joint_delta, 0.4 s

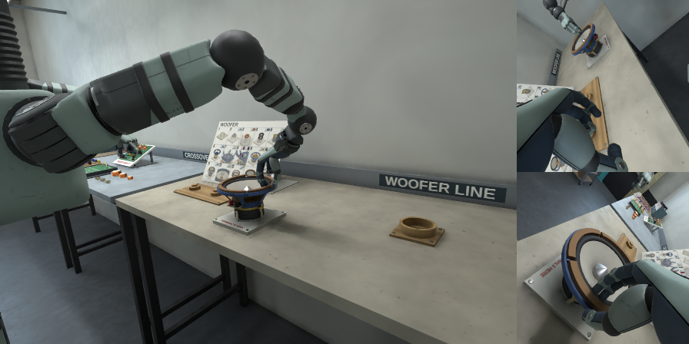R joints 118 40 42 76 30 -57 -119, 531 -226 126, -5 4 -100, 1 100 4, 22, tips 13 22 104, 20 57 105, 5 57 105, -9 34 55. L joints 170 64 0 102 39 -49 -122, 412 379 171, 1 0 -100, -34 94 0, 27, tips 13 -12 91, 13 -66 92, 5 -37 62, -9 -34 55. Torso joints 742. Base. Camera -53 -752 351, 70 67 -23, 68 -73 -7

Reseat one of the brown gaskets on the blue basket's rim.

R516495518517507519535499t500500500i500499500m500500500r500500500 L501500500500500500500501t500500500i500500500m500500500r500500500 B500500500
